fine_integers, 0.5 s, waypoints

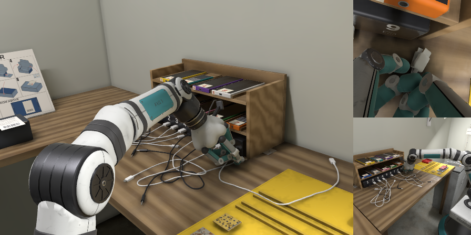R 633 304 13, 54 -19 -82, -49 -86 -13, 20, tips 0 -19 143, -20 7 91, 12 17 147, 14 2 116, 11 -10 115. Base. Camera 103 -381 459, 45 83 -34, 86 -50 -7
63252,30364,1338,28489,-8198,9369,2007,0,-1936,14265,-2050,695,9070,1237,1677,14683,1383,162,11600,1056,-976,11532,0,0,0

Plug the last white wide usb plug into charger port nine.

63302,30371,1163,28504,-8166,9384,1647,0,-1735,14464,-2015,677,9374,1037,1477,14683,1293,-265,11183,1282,-552,11094,-14,41,0
